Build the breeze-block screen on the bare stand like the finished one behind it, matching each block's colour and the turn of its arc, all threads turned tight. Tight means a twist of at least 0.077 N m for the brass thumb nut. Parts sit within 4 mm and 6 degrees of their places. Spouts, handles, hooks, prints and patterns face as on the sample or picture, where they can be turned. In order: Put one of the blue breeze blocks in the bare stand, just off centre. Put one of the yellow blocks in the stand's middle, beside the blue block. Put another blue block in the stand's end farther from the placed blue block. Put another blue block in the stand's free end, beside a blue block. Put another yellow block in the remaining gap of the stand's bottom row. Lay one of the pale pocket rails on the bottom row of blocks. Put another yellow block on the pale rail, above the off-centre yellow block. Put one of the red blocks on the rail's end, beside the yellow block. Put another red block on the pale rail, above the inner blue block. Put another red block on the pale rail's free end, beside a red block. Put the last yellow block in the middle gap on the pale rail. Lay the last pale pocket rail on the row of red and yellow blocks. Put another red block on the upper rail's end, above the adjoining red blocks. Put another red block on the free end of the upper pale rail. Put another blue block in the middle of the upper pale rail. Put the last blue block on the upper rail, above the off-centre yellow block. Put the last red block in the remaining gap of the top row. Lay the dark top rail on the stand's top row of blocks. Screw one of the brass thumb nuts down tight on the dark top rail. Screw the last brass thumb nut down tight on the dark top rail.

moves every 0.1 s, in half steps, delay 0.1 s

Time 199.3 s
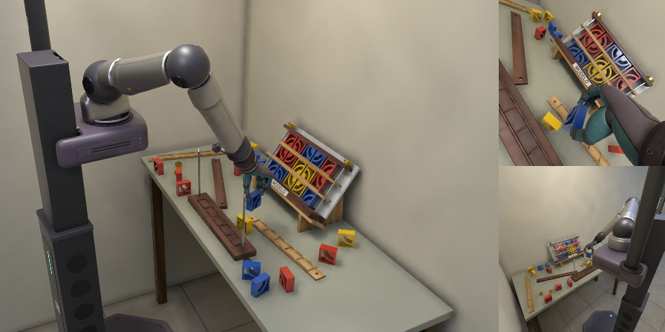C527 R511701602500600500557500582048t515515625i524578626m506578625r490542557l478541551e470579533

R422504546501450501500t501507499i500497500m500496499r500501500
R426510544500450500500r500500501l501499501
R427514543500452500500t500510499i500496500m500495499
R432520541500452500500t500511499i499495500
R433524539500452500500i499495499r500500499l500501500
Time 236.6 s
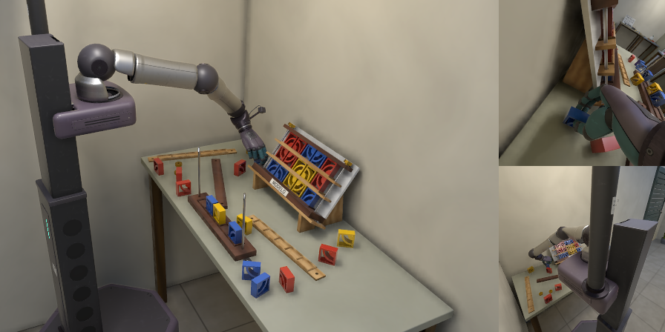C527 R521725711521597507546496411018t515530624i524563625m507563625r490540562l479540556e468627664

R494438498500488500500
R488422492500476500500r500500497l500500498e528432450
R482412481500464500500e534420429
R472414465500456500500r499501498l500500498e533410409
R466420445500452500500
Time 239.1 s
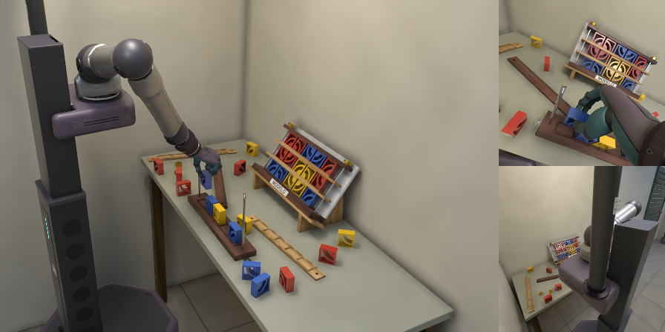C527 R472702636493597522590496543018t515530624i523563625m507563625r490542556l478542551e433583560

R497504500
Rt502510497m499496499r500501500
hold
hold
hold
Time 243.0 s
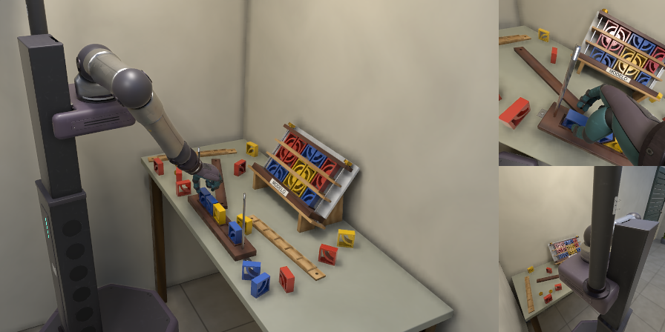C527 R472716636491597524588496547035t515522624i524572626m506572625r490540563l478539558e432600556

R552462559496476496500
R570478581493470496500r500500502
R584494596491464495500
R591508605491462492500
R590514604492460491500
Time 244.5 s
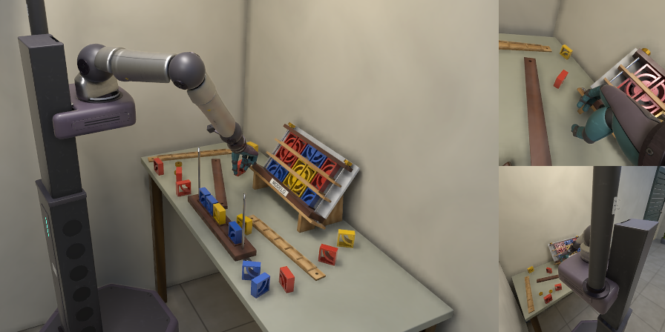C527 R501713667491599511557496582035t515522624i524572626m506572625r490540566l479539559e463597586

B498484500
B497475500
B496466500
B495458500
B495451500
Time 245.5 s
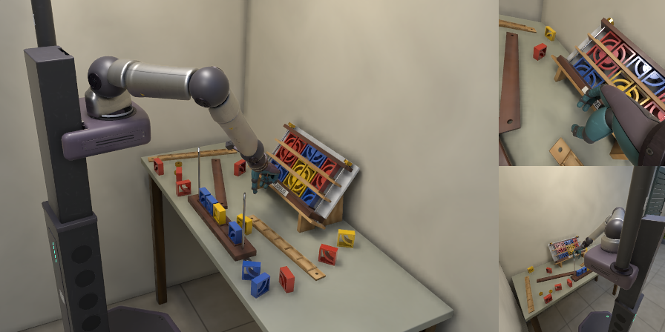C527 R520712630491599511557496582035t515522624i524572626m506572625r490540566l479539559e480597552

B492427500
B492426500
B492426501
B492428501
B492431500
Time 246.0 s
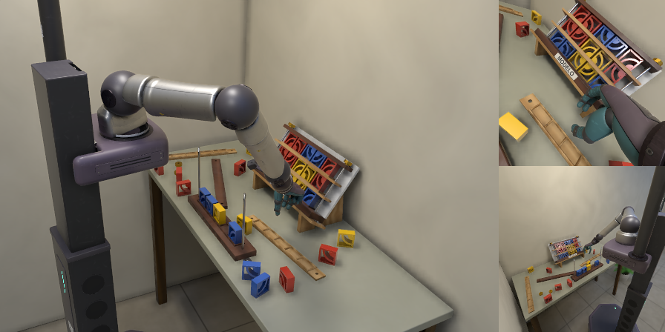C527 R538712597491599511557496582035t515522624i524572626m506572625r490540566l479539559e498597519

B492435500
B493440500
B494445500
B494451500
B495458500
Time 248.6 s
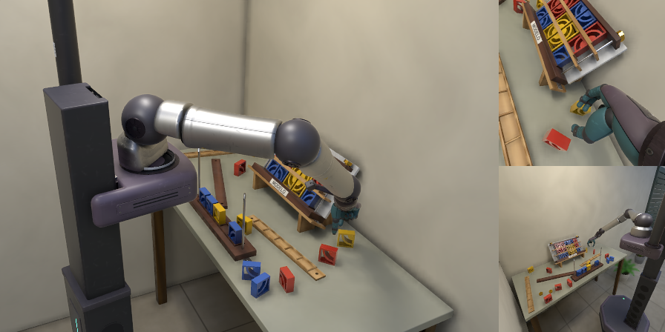C527 R578712577496600505533497594035t515522624i524572626m506572625r490540566l479539559e531607493

R541532547499474492500
R523532528498478493500
R509524514500484494500
R503512505
hold
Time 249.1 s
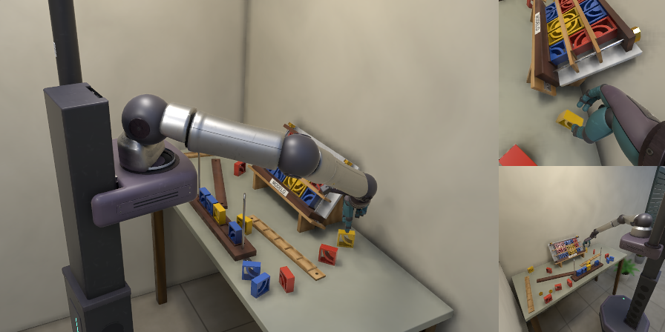C527 R588718587500600503515497599035t515522624i524572626m506572625r490540566l479539559e533621506

hold
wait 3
R497506500
R497514500500498500500
R497526500
R499532501t500505500i500494500m500495500
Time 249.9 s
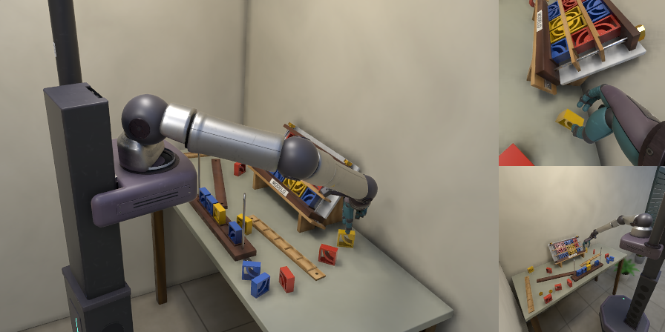C527 R588719588501600503513497599035t515522624i524572626m506572625r490540566l479539559e532622506

R500530500
R499522499i500494500m500495500
R499512499t500504500i500495500m500495500
Rm500496500
R497502500t500504500
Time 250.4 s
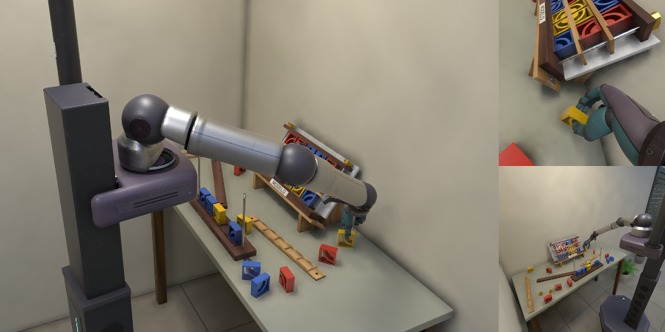C527 R588725588501600503513497599024t515527624i524565626m506566625r490540566l479539559e532627508

Rt500501500i500498500
Rt500505499i499496499m500498499r500500498l500500499
Rt501509497i499494498m500496498r500500497l500500497
Rt501510497m500496498
Rt501511497i499493498m500495498r500500497
R499492499m500495499r499500497l501501498
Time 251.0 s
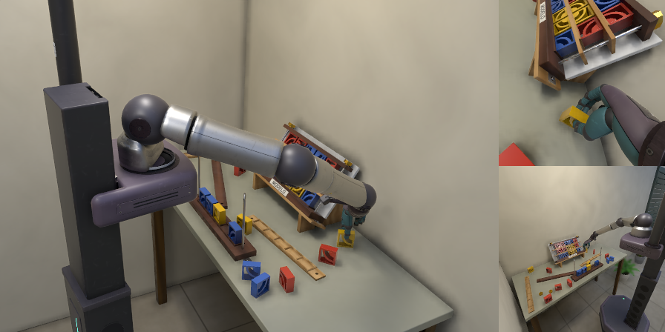C527 R588725588501600503513497599018t515530624i523562625m506563624r491540563l479539557e532628509

R499482499l501501498
R497468500500496500500r500500497l501501498
R493456499500492500500l500500498
R484448497500482500500r500501497l500500498
R471446496500472500500
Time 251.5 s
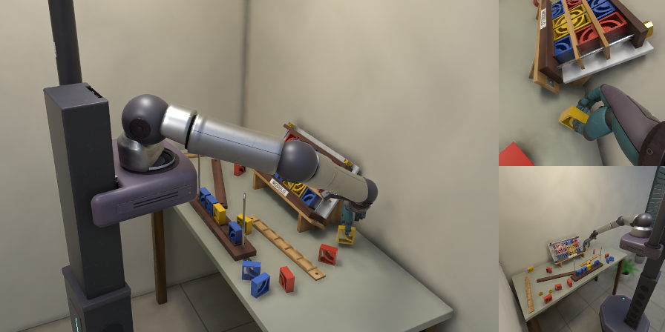C527 R588721588501600503510497599017t515530624i523562625m506562625r490540560l479540554e532624507

R463446497500462500500i500494498r500501498l500501498
R452448497500456500500
R445448496500454500500r500501498
R435450495501452501500
R429450496500452500500
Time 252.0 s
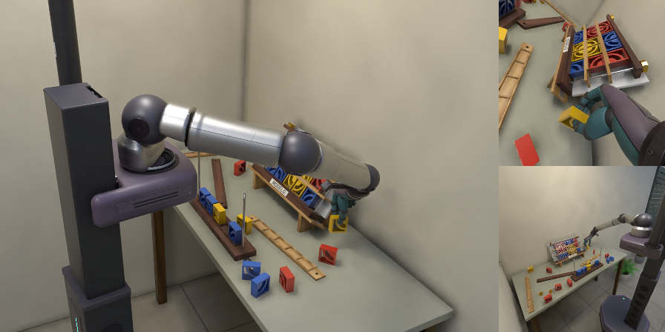C527 R579710587500600503482497598017t515530624i524561625m506562625r490542557l478541551e533618504

R422454498499452501500e499478486
R416456498499452501500e499472489
R411458498499452501500e499476489
R406460500500452500500e499470492
R404462503500452500500
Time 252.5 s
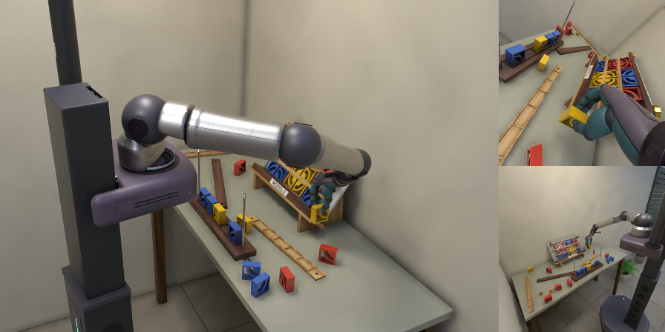C527 R562701587499600503450497586017t515530624i524561625m506562625r490542556l478541551e533612501

R403466504500452500500
R401468506500450503500
R401472509500450503500
R403474510499452501500
R403478510500452500500
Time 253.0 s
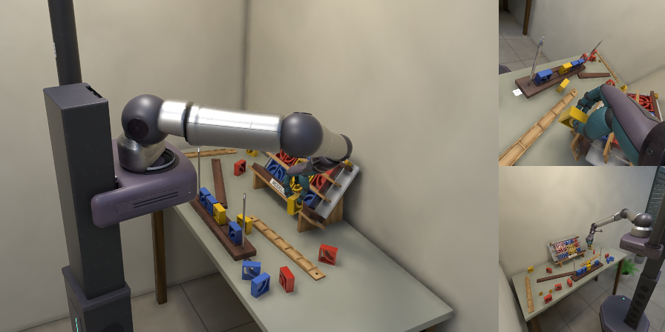C527 R542694589497600502423496563017t515530624i524561625m506562625r490542556l478541551e533606501

R404482509500452500500
R404488511500452500500
R406492513500452500500
R406498513500452500500e506504545
R407504511500452500500
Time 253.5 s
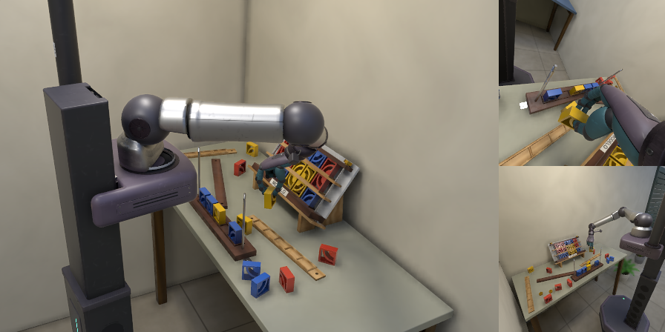C527 R523691591497600501406497533017t515530624i524561625m506562625r490542556l478541551e534602507

R407510511499452501500
R410516511499452501500
R416522511499452501500
R420528509501452501500
R430530507501452501500t502511498m500495498r499501499l500501499
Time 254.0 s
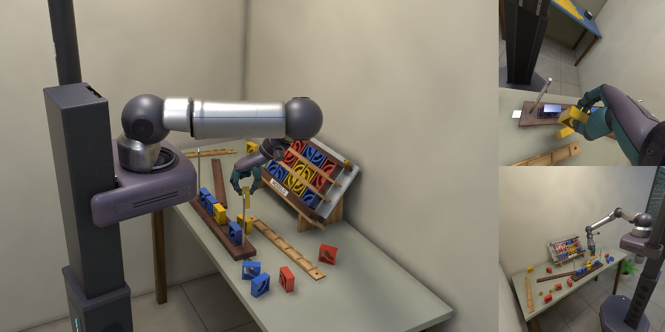C527 R504694594496600500400496499017t515530624i524561625m506562625r490542556l478541551e535603519

R438532507500452500500
R449530506500452500500
R462530504500454500500
R475524502500460500500t502509498i499495499m499495498
R486518498500470500500t502508498i499496499m499496498
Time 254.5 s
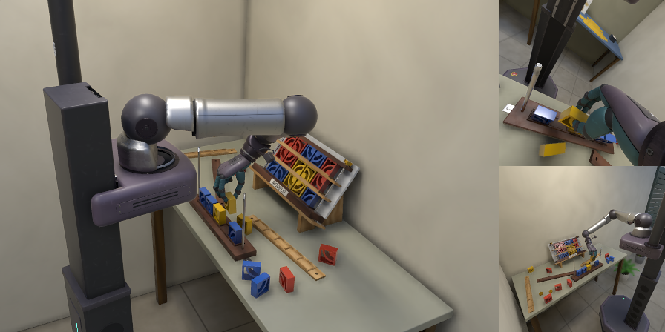C527 R493701596496600499406496465017t516530624i524561625m507562625r490543555l478542550e534607533

R493512499500480500500t502507498e494514524
R497506497500488500500t501507498m500497499r500500501l500500501e498514509
R499502499i499496499
Rt500509498i499495499m500496499
Rt500510497i499494498
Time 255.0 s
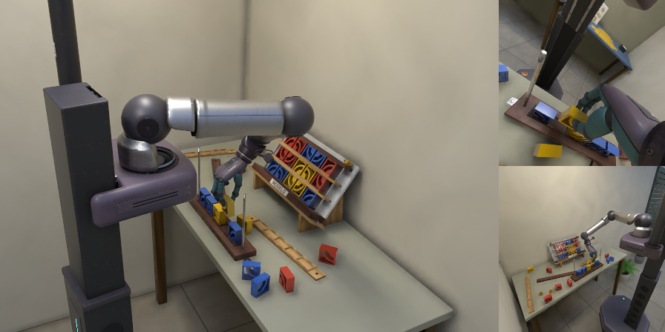C527 R492703596496600498412496454018t517529624i524562626m506562625r490543556l478542551e533610538

Rt500511497i499493498m500495498
Rt500510498
hold
hold
Rt501509498i499495499r500501499
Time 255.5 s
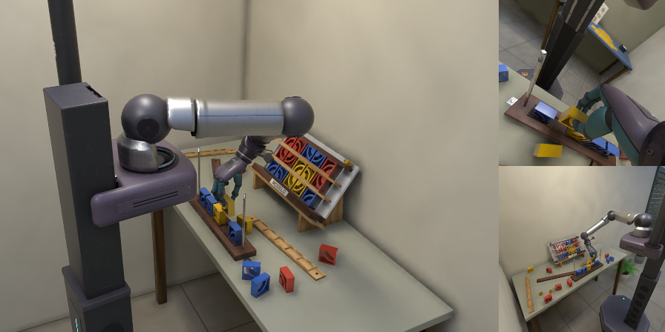C527 R492703596497600498412496453017t516529624i524561625m507562625r490543556l478542551e533610539

Rt501507498i499496499m499496499
R500498497t501505499i499497499m500497499r500500501l501499501
Rt501504499m500498499r500499502l501499502
Ri500498499r500498503l501499503
R498498496t500504499r500499503l501499503
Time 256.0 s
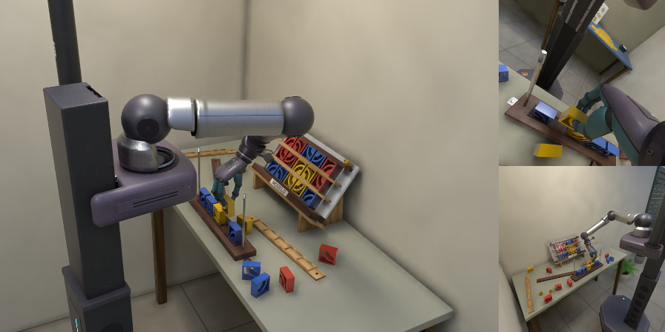C527 R492703596497600498412496454018t516529625i523562626m506562625r490542558l478541553e533610538

Rt500506498i500497499
Rt500509498i499495499m500496499l501500500
Rt501512497i499494499m499495498r500501498l500501498
R500504497t501512497m499494498
R500512497500500503500t501511497i499494498r500501497l500500498
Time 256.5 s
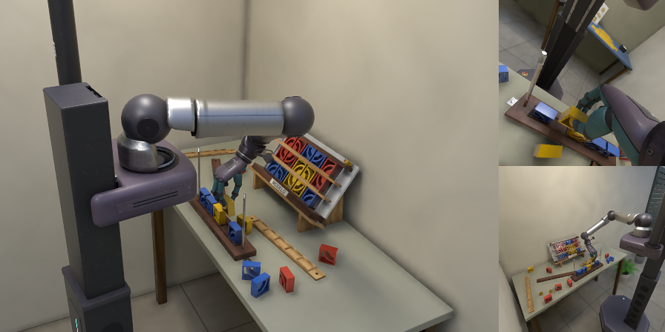C527 R492703596497600498412496454017t516530624i524562626m506562625r490542559l478541554e533610538

R500528497502500504500t500509498m500495498l500500498
R500548497500500506500t500507498i499495498m500496498
R499558499t500506499i500496499
R499560499500500503500l501500500
R499550499t501509498
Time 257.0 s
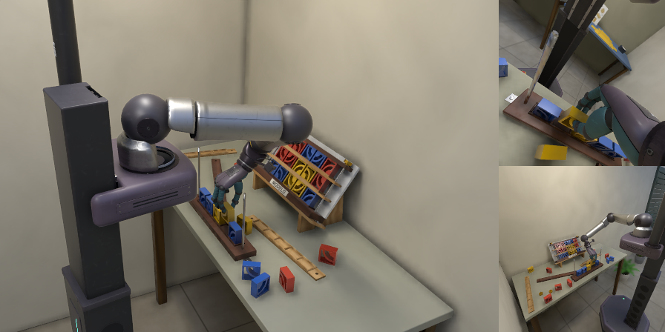C527 R492711596494600498412494454018t516529624i524561626m506562625r490543557l478541551e532615539

R500536497i499496499
R500524497t501508498m500497499
R500516497t500506498i499497499
R499512499r500499501l500500501
R499508499t500506499m500497499
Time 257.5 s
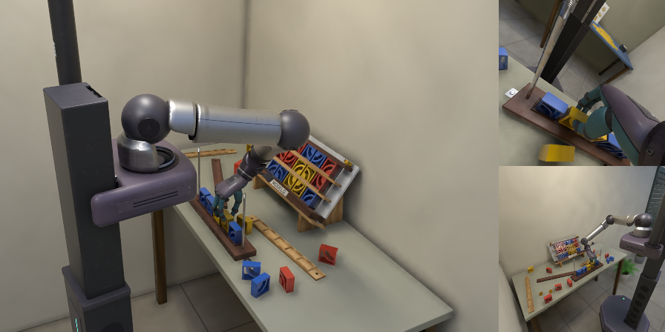C527 R492718596493600498412493454018t516529624i524562626m506562625r490543557l479541552e531620541

R499506499t500503500i500498500m500499500
R499504499t500500501i500500501m499500500r500501499l500500499
Rt500498500i500502500m500502500
Rt500496500i500505500m500504500
Rt500491499i500510499m501509499r500499502l500500501
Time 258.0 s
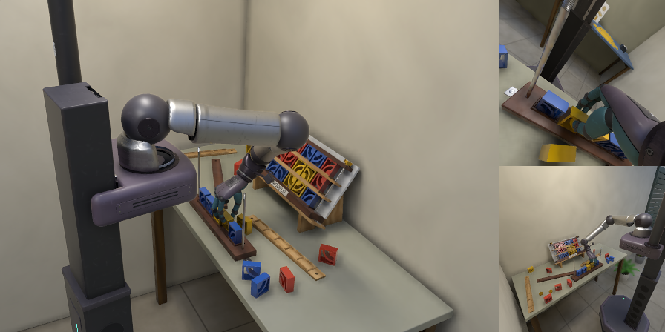C527 R492720596493600498412493454020t515528625i524563626m506564625r490543557l478541551e531621541

Rt500494500m500507500r500498503l501499504
Rr500499503l500499503
Rr500499506l501499505
hold
Rr500499505l501499504
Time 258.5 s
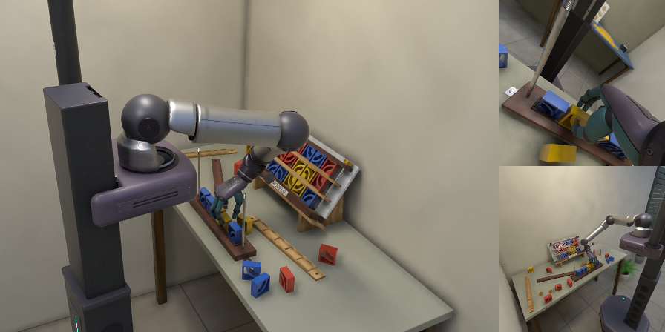C527 R492720596493600498412493454035t515521624i524572625m506571625r490541562l478540556e531621541

Rt500506500i500495500m500495500
hold
Ri500495500m500495500l500500501
Rt500505500i500495500m500495500
Rt500501500i500499500m501500500
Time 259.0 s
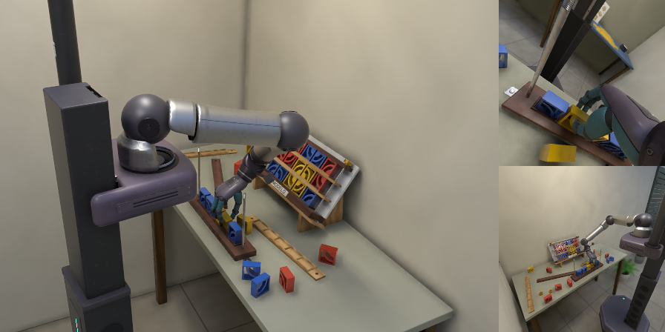C527 R492720596493600498412493454024t515527624i524567625m506566625r490540566l479539559e531621541

Rt500505499i500497499m500498499r500500499l500500499
Rt500509498i499496499m500496499r500500497l500500497
Rt501512497i499494499m500494498l501500497
R500496497t500506499i499497500m500496499r500500497
R500492497t500506498i500497499r500500497l501501497
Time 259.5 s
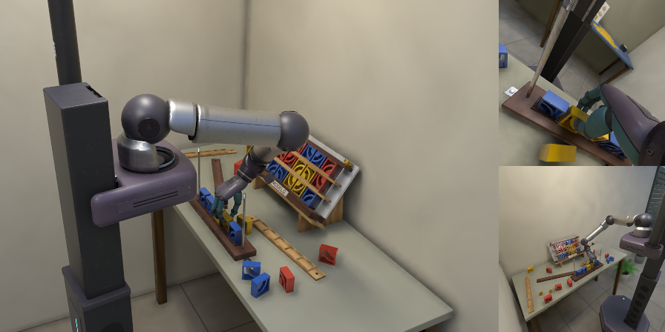C527 R492720596493600498412493454017t515532624i523563625m506564625r490540563l479539557e531621541

R500484497m500496499
R499478499t500507498i500496499m500495499r500500497
R499478499r500500497l500500498e504492490
R499484499l500500498
R500490497t501508498r500501498l500500498
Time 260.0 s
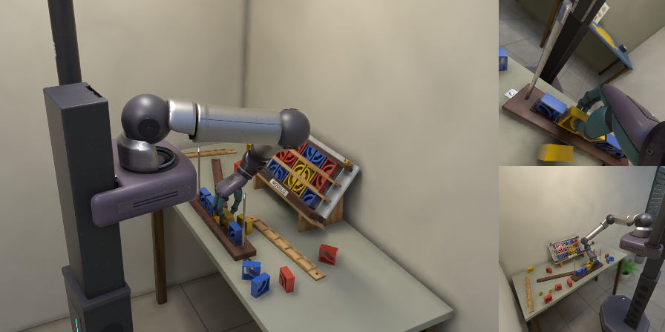C527 R492716596493600498412493454016t515531624i524563625m507563625r491540559l479540553e531619541

Rl500501498
Rm499495498r499501499
Rr499501499
Rt501509498l500501499
Rr500501499
